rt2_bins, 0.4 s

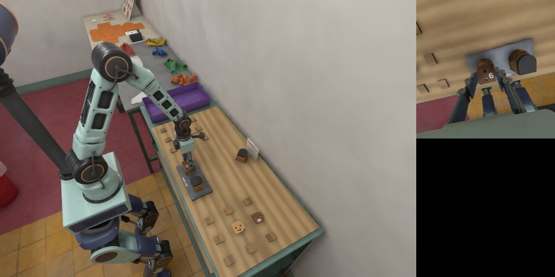R 400 59 99, 0 0 -100, 0 -100 0, 48. Base. Camera 216 -612 995, 28 62 -73, 90 -44 -3

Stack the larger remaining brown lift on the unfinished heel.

0 128 128 113 128 128 128 144 128 128 128
